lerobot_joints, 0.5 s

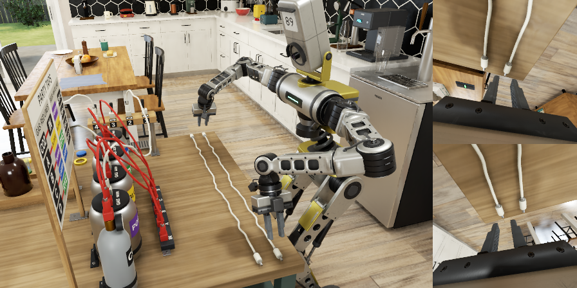R joints 108 87 -121 118 -115 91 -51, 333 -472 840, -1 -40 -92, 100 -9 3, 25. L joints 102 69 -117 118 -110 91 -40, 374 385 834, 2 40 -92, -100 2 -2, 25. Torso joints 337. Base. Camera 789 1084 1535, -29 -85 -45, -94 33 -2
{"right_j1.pos": 108.2, "right_j2.pos": 87.0, "right_j3.pos": -120.9, "right_j4.pos": 118.2, "right_j5.pos": -115.0, "right_j6.pos": 91.5, "right_j7.pos": -51.4, "right_grip.pos": 23, "left_j1.pos": 102.0, "left_j2.pos": 69.5, "left_j3.pos": -117.3, "left_j4.pos": 118.1, "left_j5.pos": -110.4, "left_j6.pos": 91.0, "left_j7.pos": -40.3, "left_grip.pos": 23, "t1.pos": 337.3, "forward.pos": 0.0, "left.pos": 0.0, "turn_left.pos": 0.0}

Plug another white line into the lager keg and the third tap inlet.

{"right_j1.pos": 104.9, "right_j2.pos": 86.0, "right_j3.pos": -123.0, "right_j4.pos": 117.1, "right_j5.pos": -118.2, "right_j6.pos": 88.9, "right_j7.pos": -51.8, "right_grip.pos": 23, "left_j1.pos": 100.1, "left_j2.pos": 68.4, "left_j3.pos": -119.8, "left_j4.pos": 117.6, "left_j5.pos": -113.8, "left_j6.pos": 89.8, "left_j7.pos": -39.4, "left_grip.pos": 23, "t1.pos": 337.4, "forward.pos": 0.0, "left.pos": 0.0, "turn_left.pos": 0.0}
